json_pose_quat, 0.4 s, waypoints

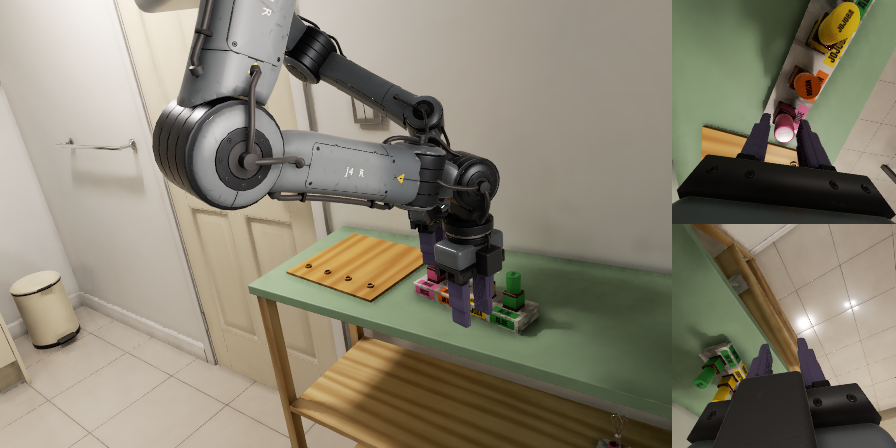R 221 -200 122, 0 0 -100, -100 -7 0, 38. L 357 46 87, 0 -1 -100, -91 -40 0, 38. Base. Camera -231 -683 538, 42 83 -36, 86 -50 -14
{"right": {"position": [0.221, -0.200, 0.122], "rotation": [0.000, 0.732, -0.681, 0.001], "gripper": 0.038}, "left": {"position": [0.357, 0.046, 0.087], "rotation": [0.002, 0.838, -0.546, 0.002], "gripper": 0.038}, "base": [0.000, 0.000, 0.000]}

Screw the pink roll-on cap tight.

{"left": {"position": [0.356, 0.047, 0.086], "rotation": [0.002, 0.991, -0.133, 0.002]}}
